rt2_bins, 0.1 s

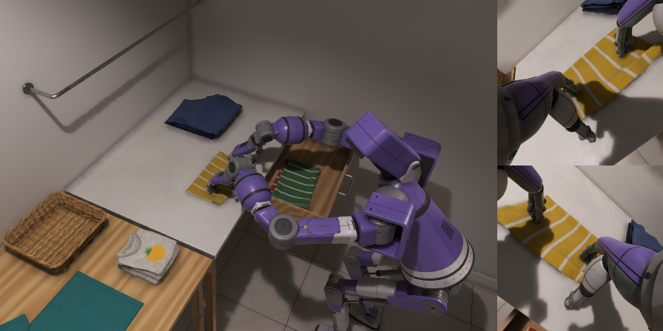R 695 36 844, -13 -2 -99, 96 24 -13, 90, tips 15 -6 124, 21 99 125, 5 99 126, -13 100 122. L 679 202 844, -13 -2 -99, -99 4 13, 90, tips 15 6 124, 21 -99 126, 4 -99 126, -13 -100 122. Base. Camera 98 1119 2032, 34 -64 -69, -86 -51 5

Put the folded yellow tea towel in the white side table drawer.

0 128 128 128 128 128 128 20 128 128 128 128 128 128 128 128 128 128 128 128 128 128 128 128 128 128 19 128 128 128 128 128 128 128 128 128 128 128 128 121 128 128
